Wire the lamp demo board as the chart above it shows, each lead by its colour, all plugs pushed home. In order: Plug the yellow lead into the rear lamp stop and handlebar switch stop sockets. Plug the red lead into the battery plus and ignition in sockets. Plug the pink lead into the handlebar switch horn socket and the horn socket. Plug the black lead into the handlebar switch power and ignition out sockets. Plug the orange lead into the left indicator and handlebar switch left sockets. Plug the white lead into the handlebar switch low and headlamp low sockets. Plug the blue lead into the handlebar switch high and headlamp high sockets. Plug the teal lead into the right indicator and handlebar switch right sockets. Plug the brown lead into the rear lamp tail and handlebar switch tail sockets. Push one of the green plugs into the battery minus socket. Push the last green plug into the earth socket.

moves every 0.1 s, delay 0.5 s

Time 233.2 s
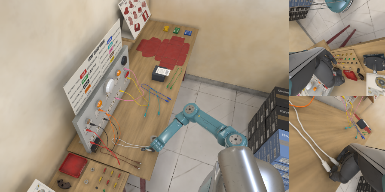C550 R514834413500599490499510599010t518530606i518565607m506544574e569747424 L462781296415538537447436444013t517473606i518433608m506457574e511738200

Rt500502500i500496501
Ri500496501
Rt500500499i500499499
R501502498t501503498i501497498m500500497
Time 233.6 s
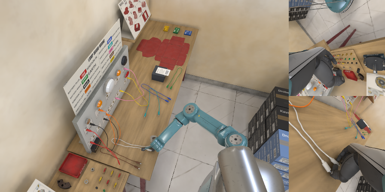C550 R514834413500599490499510599004t518533606i518560607m506544574e569747424 L462781296415538537447436444013t517473606i518433608m506457574e511738200

Rt501506497i501495497
R501500499m500500497
R500492499t500507497i500494498m500500497
R500482499i501494498m500500497
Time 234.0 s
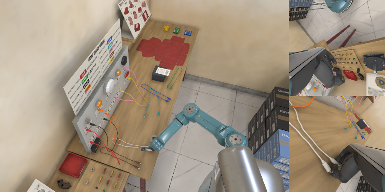C550 R514834413500599490499510599002t518534607i519557608m506544574e569747424 L462781296415538537447436444013t517473606i518433608m506457574e511738200

R499476499500497500500m500500497
R499474498501492500500i501493496m500500497 L501500502
R497472495501482500500e507481509 L507500512
R495470492501472500500m500500497 L514499524
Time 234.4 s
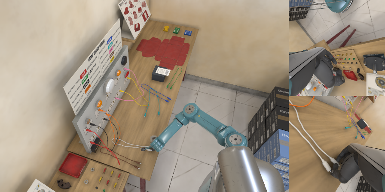C550 R514833412500599489498511599000t518535606i519557607m507544570e569746424 L462781296415538537447436444013t517473606i518433608m506457574e511738200

R492471487501464500500 L521499536
R490472482501459500500 L527499545500501501500
R488474478501457501500m500501498e511482507 L529498549502504503500
R486476475501457502500e510483506 L530498551504507505500
